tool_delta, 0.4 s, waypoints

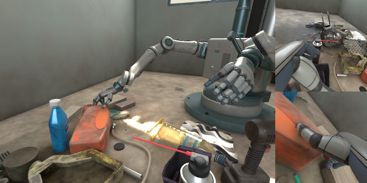R -191 371 796, -19 98 -3, -97 -19 -17, 34, tips 99 56 75, 21 105 119, 4 105 123, -11 46 113, -26 51 106. L 227 131 430, -70 70 14, 21 2 98, 93, tips 15 10 122, 21 -103 119, 4 -105 123, -13 -106 119, -28 -102 98. Camera 426, 1 32 95, 100 -2 0

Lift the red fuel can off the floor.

R513474495500498509498t500500500i502495502r500500500l504502500 L500500500
